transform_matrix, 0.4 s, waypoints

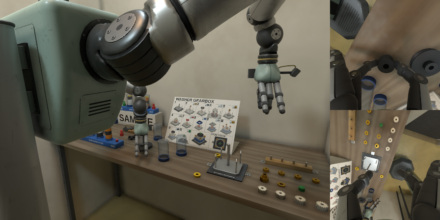R 521 -406 1140, -1 -1 -100, -93 -38 1, 56, tips 0 -38 145, 23 101 131, 0 35 147, -23 102 129. L 507 156 861, -4 -2 -100, 80 60 -4, 32, tips 0 29 145, 23 -98 134, 0 -21 146, -23 -99 132. Base. Camera -210 -489 1291, 80 55 -22, 56 -83 -3
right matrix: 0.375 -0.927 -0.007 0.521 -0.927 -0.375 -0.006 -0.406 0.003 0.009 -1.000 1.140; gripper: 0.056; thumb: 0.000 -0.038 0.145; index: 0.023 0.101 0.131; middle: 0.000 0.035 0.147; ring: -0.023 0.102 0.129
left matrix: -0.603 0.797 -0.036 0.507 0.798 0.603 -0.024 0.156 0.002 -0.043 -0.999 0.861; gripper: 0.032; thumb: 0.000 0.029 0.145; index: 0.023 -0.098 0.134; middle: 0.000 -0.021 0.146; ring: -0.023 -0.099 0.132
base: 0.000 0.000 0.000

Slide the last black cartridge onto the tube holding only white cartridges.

right matrix: 0.375 -0.927 -0.007 0.520 -0.927 -0.375 -0.006 -0.406 0.003 0.008 -1.000 1.140; index: 0.023 0.103 0.129; middle: 0.000 0.036 0.147
left matrix: -0.603 0.797 -0.040 0.508 0.798 0.602 -0.025 0.200 0.004 -0.047 -0.999 0.941; gripper: 0.016; thumb: 0.000 0.014 0.141; index: 0.023 -0.089 0.140; middle: 0.000 -0.002 0.139; ring: -0.023 -0.088 0.141
